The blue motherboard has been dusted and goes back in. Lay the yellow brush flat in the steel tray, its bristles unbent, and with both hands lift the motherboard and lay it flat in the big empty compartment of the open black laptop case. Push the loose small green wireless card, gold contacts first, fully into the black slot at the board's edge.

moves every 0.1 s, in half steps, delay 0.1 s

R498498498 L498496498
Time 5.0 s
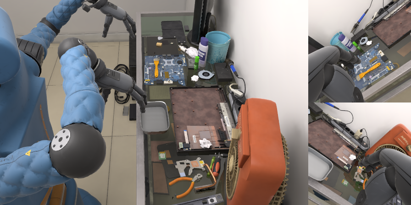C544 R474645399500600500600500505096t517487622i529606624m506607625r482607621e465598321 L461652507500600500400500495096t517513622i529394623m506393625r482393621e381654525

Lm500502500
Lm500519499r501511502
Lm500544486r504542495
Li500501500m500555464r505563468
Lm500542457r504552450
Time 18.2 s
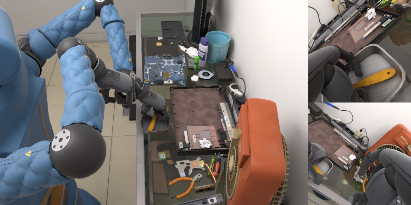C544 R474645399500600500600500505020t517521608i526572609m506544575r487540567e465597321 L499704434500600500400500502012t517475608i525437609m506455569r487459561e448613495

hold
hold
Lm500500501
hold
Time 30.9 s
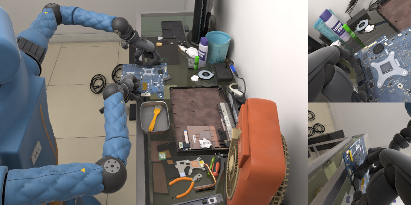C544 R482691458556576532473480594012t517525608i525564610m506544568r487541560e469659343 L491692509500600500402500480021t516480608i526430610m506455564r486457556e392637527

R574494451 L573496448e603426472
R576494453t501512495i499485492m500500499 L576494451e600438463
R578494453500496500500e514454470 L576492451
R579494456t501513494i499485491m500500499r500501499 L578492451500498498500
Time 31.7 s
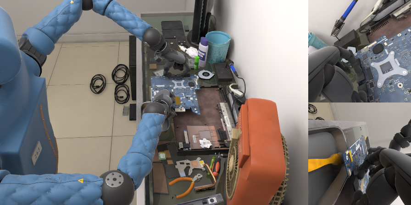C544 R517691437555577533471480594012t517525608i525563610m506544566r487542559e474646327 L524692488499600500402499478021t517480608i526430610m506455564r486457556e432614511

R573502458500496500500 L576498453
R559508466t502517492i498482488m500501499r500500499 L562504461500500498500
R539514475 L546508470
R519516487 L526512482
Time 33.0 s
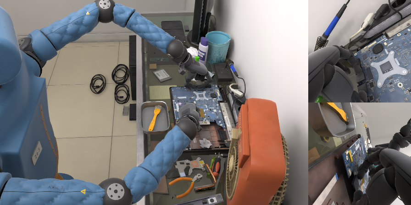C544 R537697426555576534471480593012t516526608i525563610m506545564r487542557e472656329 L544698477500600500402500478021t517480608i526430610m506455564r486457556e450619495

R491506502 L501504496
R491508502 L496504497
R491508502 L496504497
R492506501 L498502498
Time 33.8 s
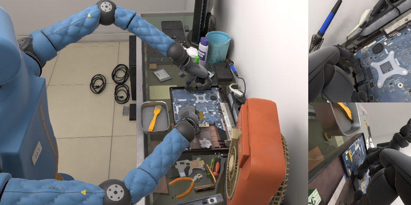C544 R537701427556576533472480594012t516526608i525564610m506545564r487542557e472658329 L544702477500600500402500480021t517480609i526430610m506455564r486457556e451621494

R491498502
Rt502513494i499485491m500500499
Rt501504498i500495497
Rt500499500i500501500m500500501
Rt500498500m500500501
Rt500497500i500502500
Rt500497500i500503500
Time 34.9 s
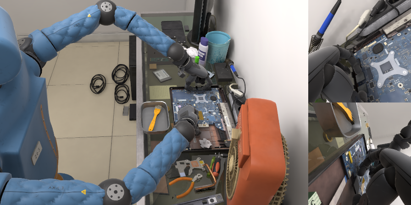C544 R536701427555576533471480594024t516518608i526572610m506544568r487541560e472659329 L544702477500600500402500480021t517480609i526430610m506455564r486457556e451621494

Rt500503500m500500505r500499505
Rm500500503
Rm500500502r500500502
Rr500500501
hold
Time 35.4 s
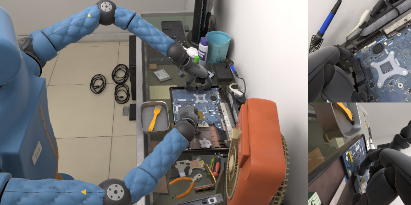C544 R536701427555576533471480594021t517521608i526572609m506544575r487540566e472659329 L544702477500600500402500480021t517480609i526430610m506455564r486457556e451621494

hold
hold
hold
R494494497
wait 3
R496482497
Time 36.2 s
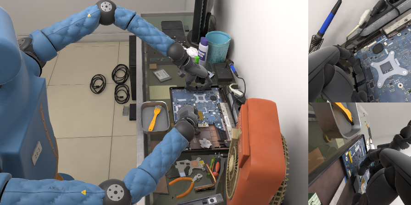C544 R536701427555576533471480594021t517520608i526572609m506544575r487540566e472658329 L544702477500600500402500480021t517480609i526430610m506455564r486457556e451621494

R497468495e506478499
R493464493e507474493
R492464490500504500500e506478489
R488466488501514504500e508468479 L496496497500500500500
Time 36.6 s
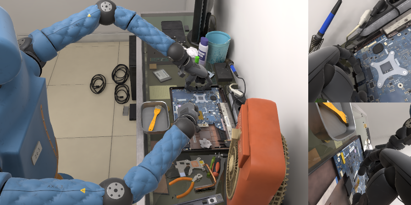C544 R536696427555576533471480594021t517520608i526572609m506544575r487540566e473654327 L544702477500600500402500480021t517480609i526430610m506455564r486457556e451621494

R484470485504526511500e509454473
R479478482506530513500e507460473
R477482480506528513500e501486472
R476488477506530513500e497518473
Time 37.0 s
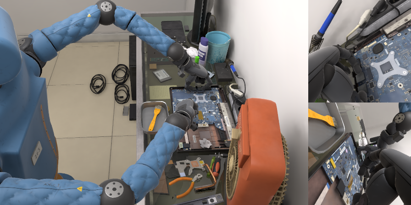C544 R533690424555579526487477597021t517520608i526572609m506544575r487540566e475645321 L544702477500600500402500480021t517480609i526430610m506455564r486457556e451621495

R476492475508532514500e494534475
R476494475508534514500
R476494473506534513500
R476494473506534513500
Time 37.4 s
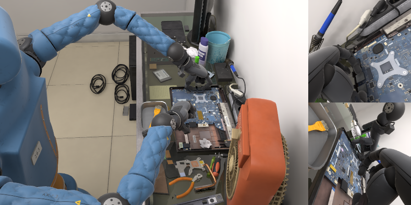C544 R528689418552584517513472595021t517520608i526572609m506544575r487540566e474650315 L544702477500600500402500480021t517480609i526430610m506455564r486457556e451621494

R478496474508534514500
R478496474508534514500
R476496475506534513500
R476496475506534513500
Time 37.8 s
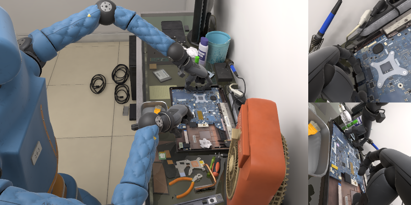C544 R524689413546588509540470587021t517520608i526572609m506544575r487540566e472656311 L544702477500600500402500480021t517480609i526430610m506455564r486457556e451621494

R478496474506534513500
R479498472504534513500
R478498474506534513500
R476498475506532513500e499506504
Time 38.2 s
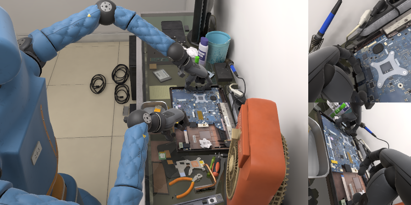C544 R519689407539592502564472572021t517520608i526572609m506544575r487540566e471660311 L544702477500600500402500480021t517480609i526430610m506455564r486457556e451621494

R476496473506532513500e501502504 Lt504480492
R479494472506534513500
R478496474506534513500
R478498474506532513500
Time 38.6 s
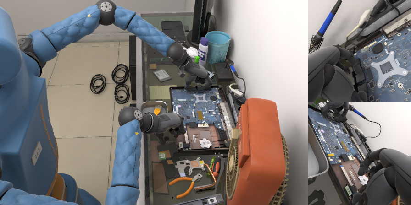C544 R514689401529596498582476552021t517520608i526572609m506544575r487540566e471662312 L544702477500600500402500480021t517480609i526430610m506455564r486457556e451621495

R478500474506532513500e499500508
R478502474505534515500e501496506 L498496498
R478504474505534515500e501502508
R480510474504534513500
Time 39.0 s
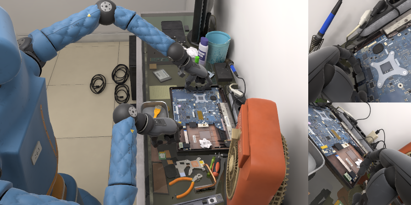C544 R509689395518598497595484528021t517520608i526572609m506544575r487540566e471662313 L544701477500600500402500480021t517480609i526430610m506455564r486457556e451621494

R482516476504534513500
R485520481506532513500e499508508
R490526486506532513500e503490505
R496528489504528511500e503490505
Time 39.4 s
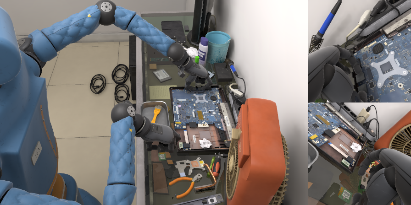C544 R505693391507600498600494503021t517520608i526572609m506544575r487540566e470665315 L544702477500600500402500480021t517480609i526430610m506455564r486457556e451621494

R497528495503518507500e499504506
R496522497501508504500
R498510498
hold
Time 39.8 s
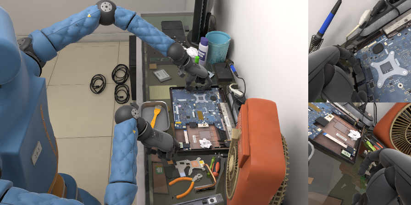C544 R505699390500600500599500488021t517520608i526572609m506544575r487540566e470665316 L544702477500600500402500480021t517480609i526430610m506455564r486457556e451621494

hold
hold
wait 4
R495494471
R490492441
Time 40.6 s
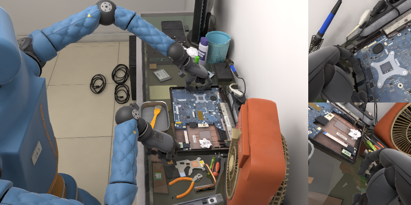C544 R505700389500600500599500488021t517520608i526572609m506544575r487540566e470665316 L545702477500600500402500480021t517480609i526430610m506455564r486457556e451621494

R486494430
R486498432
R488502441e486500443
R490504453e488498455
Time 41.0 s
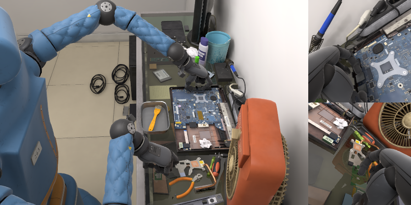C544 R502699375500600500599500488021t517520608i526572609m506544575r487540566e467666302 L544702477500600500402500480021t517480609i526430610m506455564r486457556e451621494

R493500474
R496498491
hold
hold
R498508500502504500500
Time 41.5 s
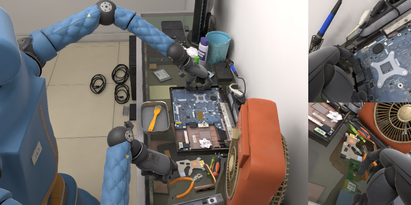C544 R502700370500600500599500488021t517520608i526572609m506544575r487540566e466666296 L544702477500600500402500480021t517480609i526430610m506455564r486457556e451621494

R498518502502506500500
R498520500500504500500
R498514500
R496510499
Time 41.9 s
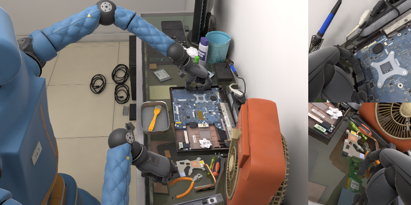C544 R502703370500600500599500485021t517520608i526572609m506544575r487540566e465668297 L544702477500600500402500480021t517480609i526430610m506455564r486457556e451621494

R498506500
R498502498
R498502498t501501500
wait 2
Rt500505500i499495500
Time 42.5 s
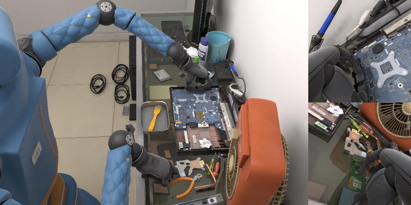C544 R501705370500600500599500485020t517521607i526571609m506544575r487540566e465669297 L544702477500600500402500480021t517480609i526430610m506455564r486457556e451621494

hold
hold
Ri500496500
Ri500496500
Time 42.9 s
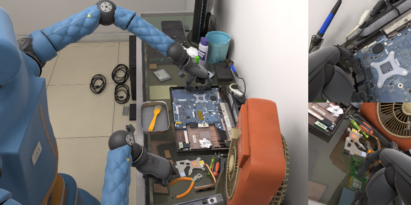C544 R502705370500600500599500485013t517525607i526567608m506544575r487540566e465669297 L544702477500600500402500480021t517480609i526430610m506455564r486457556e451621494

Rt500502501i500496501
Rt500503501i500496501
Rt500504500i500496500
Rt500499500i500499500
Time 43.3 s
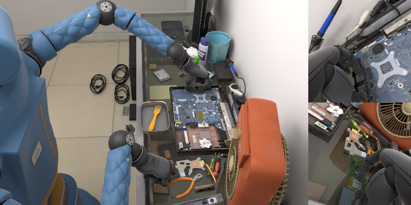C544 R502705370500600500599500485010t517527608i525562609m506544575r487540566e465669297 L544702477500600500402500480021t517480609i526430610m506455564r486457556e451621494

Rt501504498i500495497m500500499r500500499
Rt501509496i499491495m500500497r500500497
Rt501513495i499488494
Rm500500497r500500497
Rt502513495i499487493m500500497r500500497
Rm500500497
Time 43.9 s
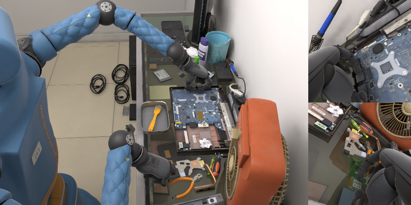C544 R502705370500600500599500485009t517527608i525562609m506544572r487540563e465669297 L544702477500600500402500480021t517480609i526430610m506455564r486457556e451621494

Rm500500497r500500497
hold
R496498499m500500497r500501497
R496490497
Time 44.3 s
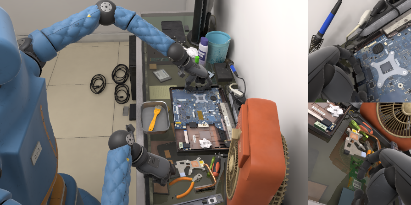C544 R502705370500600500599500485009t517528608i525563609m506544568r487540560e465669297 L544702477500600500402500480021t517480609i526430610m506455564r486457556e451621494

R498480498
R498470500m500500497r500501498
R499462504
R505454507
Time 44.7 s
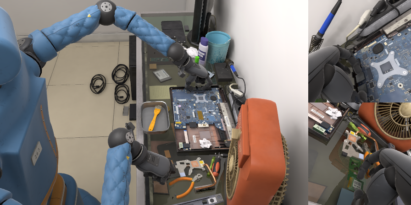C544 R501702370500600500599500485009t517527608i525562609m506544565r487541558e465667297 L544702477500600500402500480021t517480609i526430610m506455564r486457556e451621494

R519454520e518470526
R535460541
R550472560500498500500
R558488570
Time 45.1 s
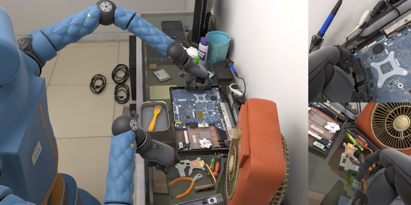C544 R506693375500600500599500485009t517527608i525562609m506544563r487542556e469662303 L544701477500600500402500480021t517480609i526430610m506455564r486457556e451621494

R560496572
R560496574
R562496574
R562498574503498496500e503470586 Lt505480492
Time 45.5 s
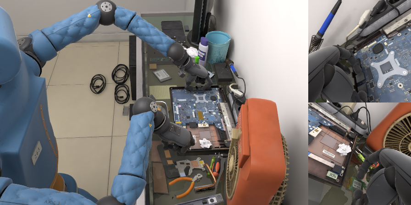C544 R519691392499600500599501486009t517527608i525562609m506544563r487542556e472658321 L545702477500600500402500480021t517480609i526430610m506455564r486457556e451621494

R558504572e501456586
R557512567500498498500e493446592
R544524551e486462577
R522532524503500496500e490492545
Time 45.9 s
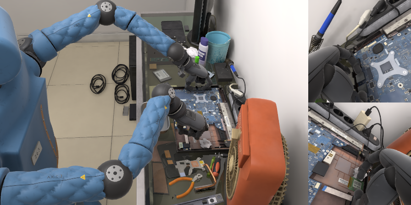C544 R533693408499600500599501487009t517527608i525562609m506544563r487542556e472649340 L544702477500600500402500480021t517480609i526430610m506455564r486457556e451621494

R506536509e492512523
R501530508
R498518510
R496508509
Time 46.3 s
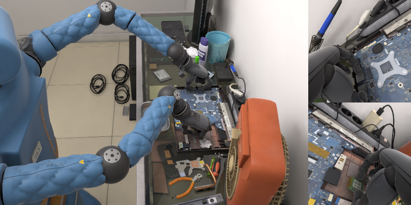C544 R536700413500600500599500487009t517527608i525562609m506544563r487542556e470648347 L544702477500600500402500480021t517480609i526430610m506455564r486457556e451621494

R497502508
hold
R496498499
hold
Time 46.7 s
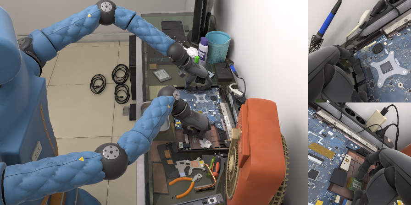C544 R536702415500600501599500487009t517527608i525562609m506544563r487542556e469649350 L544702477500600500402500480021t517480609i526430610m506455564r486457556e451621494

hold
hold
R500498502499502504500
R501498504501504506500
R499496506501504504500
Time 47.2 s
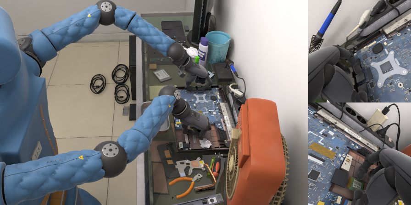C544 R536702415498600500599502486009t517527608i525562609m506544563r487542556e468649351 L544702477500600500402500480021t517480609i526430610m506455564r486457556e451621494

R498496502
R496496501
hold
R494498499
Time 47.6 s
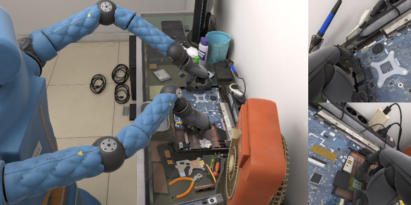C544 R536702416497600501599503484009t517527608i525562609m506544563r487542556e467648355 L544702477500600500402500480021t517480609i526430610m506455564r486457556e451621494

R492498499
R492496499500498500500
R494496499500496500500
R496496499500496500500
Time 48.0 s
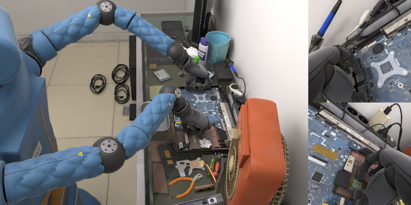C544 R536702417497600501599503485009t517527608i525562609m506544563r487542556e467649354 L544702477500600500402500480021t517480609i526430610m506455564r486457556e451621494

R498498498500496500500
hold
R498496498
R500496498
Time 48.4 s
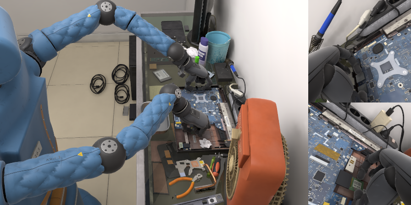C544 R536702417497600501599503488009t517527608i525562609m506544563r487542556e467649354 L544702477500600500402500480021t517480609i526430610m506455564r486457556e451621494

R500496500
hold
R496496499t503514493i499488494m500501500r500501500
hold
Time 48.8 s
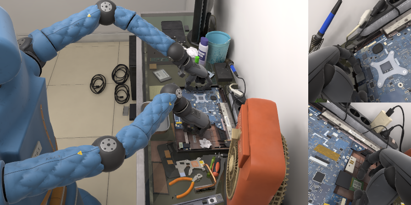C544 R536702417497600500599503488009t517527608i525562609m506544563r487542556e467648355 L544702477500600500402500480021t517480609i526430610m506455564r486457556e451621494

hold
hold
R498498498
R498500498
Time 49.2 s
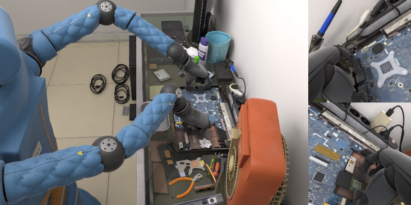C544 R536702417497600500599503488010t517528608i525562609m506545563r486543556e467648355 L544702477500600500402500480021t517480609i526430610m506455564r486457556e451621494

hold
hold
hold
R496498497
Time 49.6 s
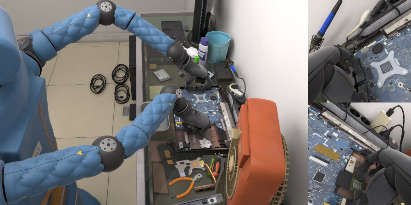C544 R536703417497600501599503488010t517528608i525562609m506545563r486543556e467649355 L544702477500600500402500480021t517480609i526430610m506455564r486457556e451621494

hold
R497496495
R497496493 L496496497
R498496491 L496494499
R498498491 L498494502
R498498491 L497496504
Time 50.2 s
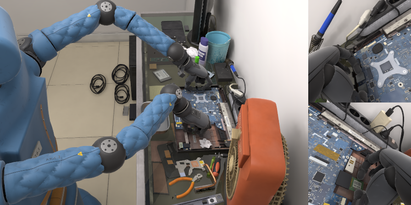C544 R536702417497600501599503488010t517528608i525562609m506545563r486543556e467649354 L544702477500600500402500480021t517480609i526430610m506455564r486457556e451621494

R498498491500500500500 L497496506
R498498489
hold
hold
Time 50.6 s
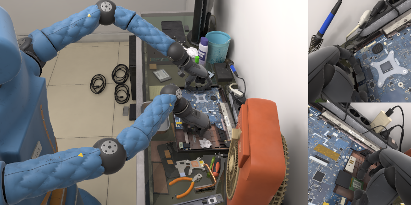C544 R536702417497600501599503489010t517528608i525562609m506545563r486543556e468649353 L544702477500600500402500481021t518480609i526430610m506455564r486457556e451621494

R499498496t502511495i499490495 L498496502t503484495i499515493
R498498500t501504499i500497499 L498496500t501495498i499505498
Rt500499500i500501500 Lt500501500i500499500
Rt500498500i500502500 Lt500502500
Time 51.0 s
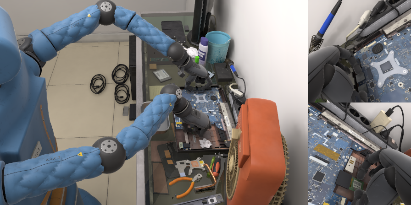C544 R536702417497600501599503488010t517527608i525562609m506545563r486543556e467649354 L544701477500600500402500480021t517481609i526430610m506455564r486457556e451621494

R496498499t500498500i500503500 L496496497t500503500i500497500
Rt500497500i500503500 Lt500503500i500496500
Rt501495500i501507500m500500502r500499502 Lt500502499i500495499m500501505r500502504
Rt501497500m500499506r500499505 Lt500500499m500502507r500503506
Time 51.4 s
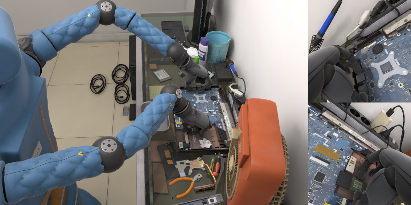C544 R536703417497600501599503488013t517525608i526565609m506545563r486543556e467649355 L544701477500600500402500480026t517483609i526427610m506455564r486457556e451621494

Rm500498507r500497506 Lm500502508r500502507
Rm500499507r500498507 Lm500500506r500501506
Rm500500506r500499505 Lm500499504r500500504
Rr500500504 Li500501500r500500503
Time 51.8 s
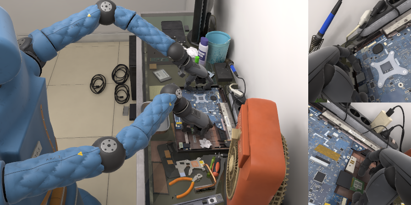C544 R536703417497600501599503488018t518522608i526571609m506543571r487540563e467649355 L544701477500600500402500480026t517484608i527424609m506457572r487460564e451621494

Lm500499502
R495496495
hold
hold
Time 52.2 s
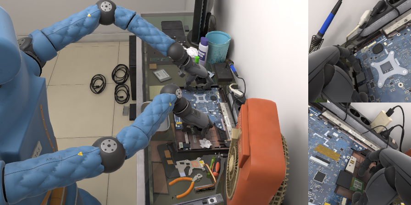C544 R536702417497600501599503488019t518522608i526571609m506544574r487540567e467649354 L544701477500600500402500480027t517483608i527425609m506456575r487460566e451621494

hold
R494486497 L498486498
R493472495 L496472497
R491460492 L496458497
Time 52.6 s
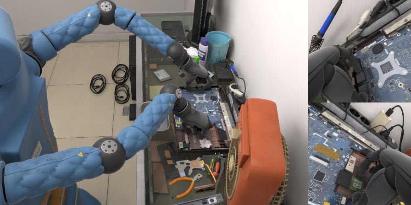C544 R536702417497600501599503488019t518522608i526571609m506544574r487540567e467648354 L544701477500600500402500480027t517483608i527425609m506456575r487460566e451620494

R489454492 L496452499
R485446491 L491444502
R480440488e512464480 L485436503
R474440485e513454472 L472436507
